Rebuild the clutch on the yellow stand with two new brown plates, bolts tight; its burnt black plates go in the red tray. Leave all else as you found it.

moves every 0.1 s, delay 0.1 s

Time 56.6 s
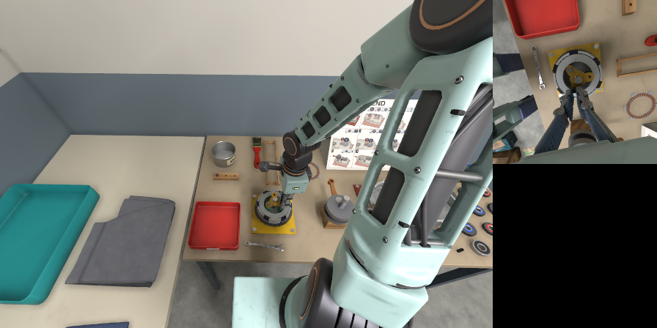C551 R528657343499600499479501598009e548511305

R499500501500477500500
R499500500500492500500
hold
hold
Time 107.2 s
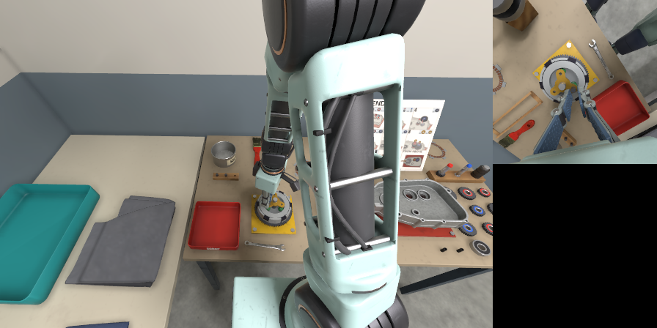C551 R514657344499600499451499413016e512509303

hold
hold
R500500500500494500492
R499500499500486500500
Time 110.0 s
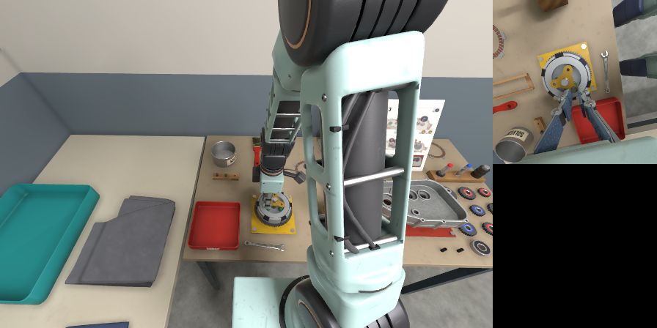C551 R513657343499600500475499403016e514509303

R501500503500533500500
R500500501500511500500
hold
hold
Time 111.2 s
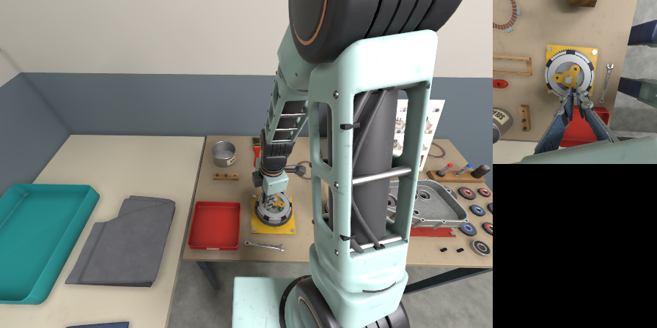C551 R513657342500600500539500408009e518508303

R502500498500445500500
R503500498500445500500
R503500499500450500500
R502500500500457500500
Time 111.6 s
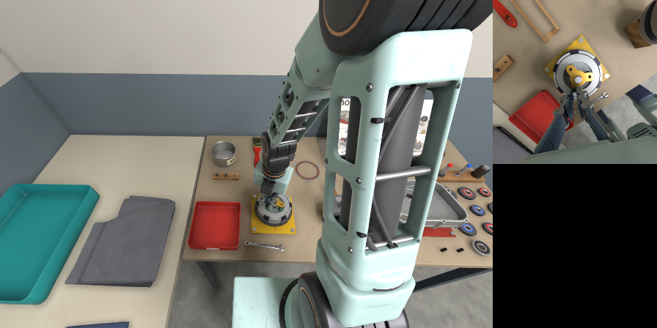C551 R515657341499600500594501466009e524508303

R501500500500474500500
hold
hold
hold
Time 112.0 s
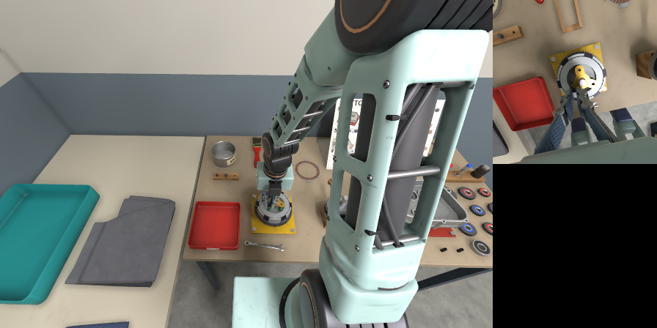C551 R515657341499600500600501498009e528508304

R498500501500519500507
R497500501499539500500
R496500502499551500500
R497500502500556500500
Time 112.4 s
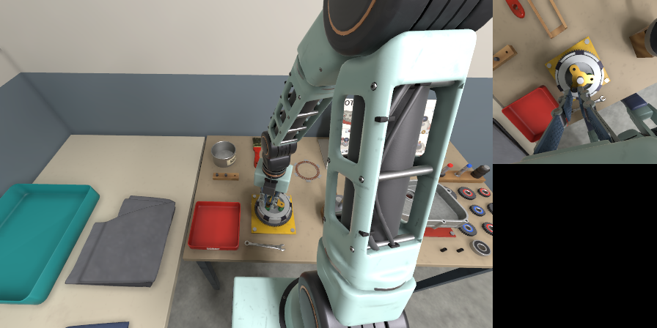C551 R514657341499600499592500461016e526508304

R498500502500558500500
R498500502500558500500
R499500503500558500500
R499500504500558500500
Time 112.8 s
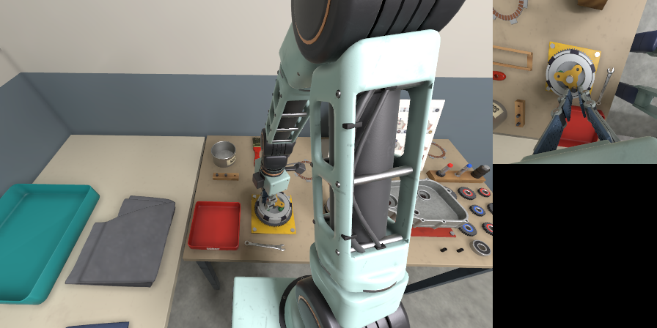C551 R513657342499600499530500405016e518508303

R500500504500559500500e487502499
R501500503500554500500
R501500502500533500500
R500500501500511500500
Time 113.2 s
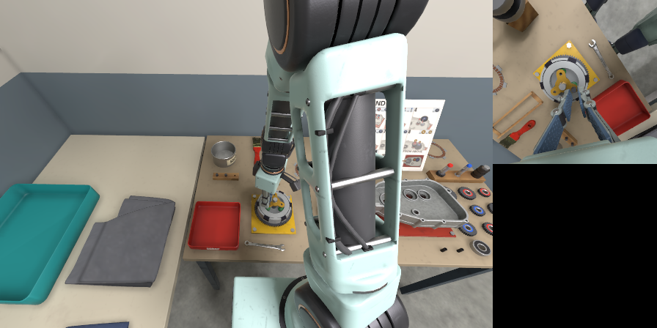C551 R513657344499600500451499413016e512509302

hold
hold
R500500499500494500492
R499500499500486500500
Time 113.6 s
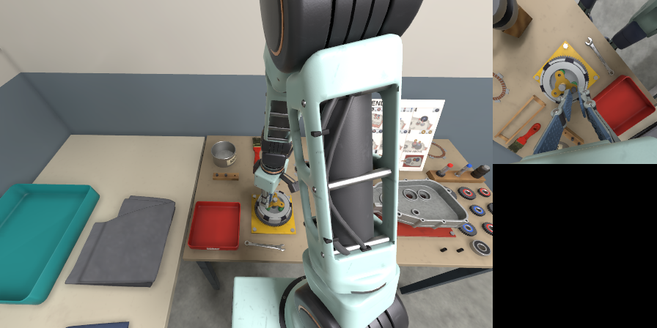C551 R514657344499600500450499413015e512509302

R499500498500470500500
R499500497500455500496
R500500496500447500500
R501500496500445500500
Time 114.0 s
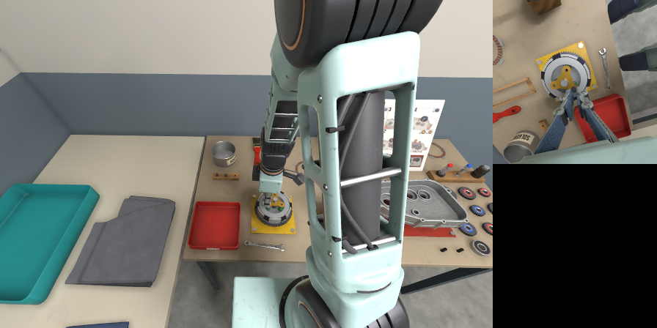C551 R513657343499600500498500400009e515509303

R501500497500445500500
R502500497500445500500
R503500498500444500500
R503500499500446500500
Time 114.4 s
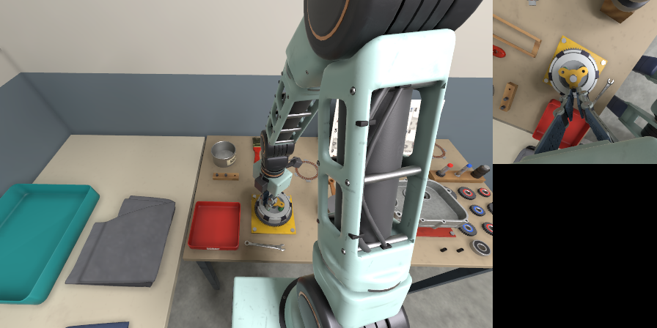C551 R514657341499600500580500439009e523508303

R503500500500449500500
R502500500500456500500
R501500501500474500500
hold
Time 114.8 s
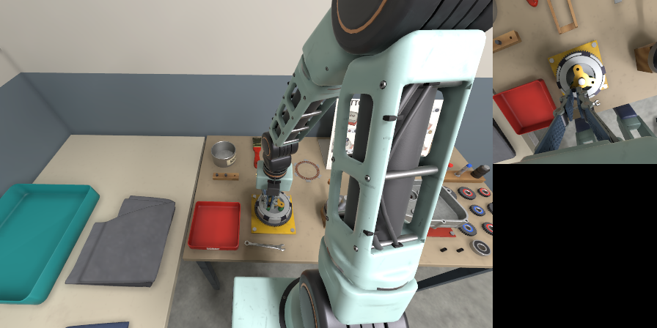C551 R515657341499600500600501494009e527508304

hold
hold
R498500501500519500507
R497500501500539500500
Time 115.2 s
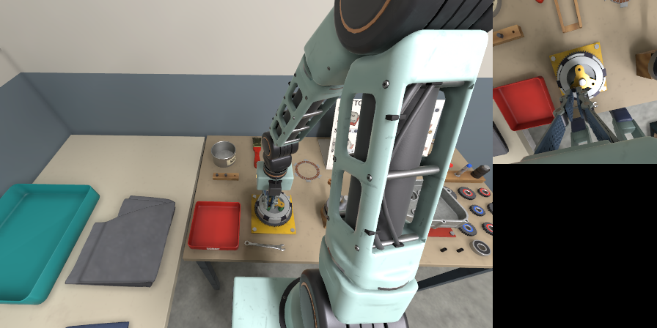C551 R515657341499600499600501495009e528508304

R496500501500551500500
R497500502500556500500
R498500503500558500500
R498500503500558500500
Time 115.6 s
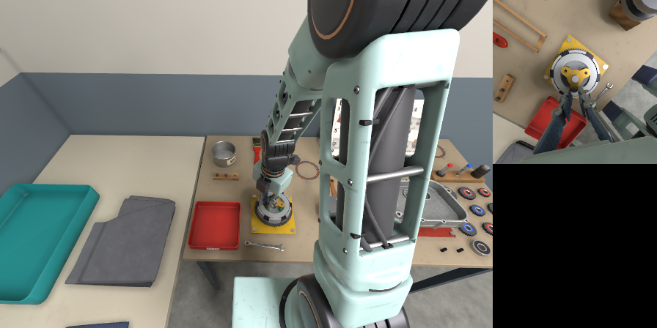C551 R514657342499600500567500426016e522508303

R498500503500558500500
R499500503500558500500
R500500504500558500500e488502499
R501500504500555500500e489502500
